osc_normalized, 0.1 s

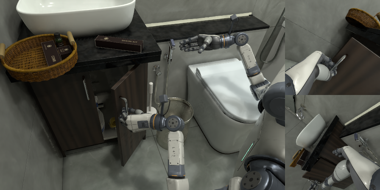R 431 -328 695, 43 89 -15, 88 -45 -16, 96, tips 15 -12 123, 21 106 124, 4 106 125, -13 107 122, -28 104 102. L 554 26 540, 82 -47 -33, -50 -87 -1, 0, tips 15 -40 124, 22 -52 125, 4 -56 125, -12 -57 121, -27 -52 109. Camera 206 490 1165, 37 -63 -68, -86 -50 0

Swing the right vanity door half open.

[0.000, 0.000, 0.000, 0.000, 0.000, 0.000, -1.00, 0.000, 0.000, 0.000, 0.000, 0.000, 0.000, 0.000, 0.000, 0.000, 0.000, 0.000, 0.000, 0.000, 0.000, 0.000, 0.000, 0.000, 0.000, 0.000, 0.000, 0.000, 0.89, 0.000, 0.019, 0.002, 0.000, -0.015, 0.000, 0.000, -0.020, 0.000, 0.002, -0.014, 0.000, 0.000, -0.013, 0.000]
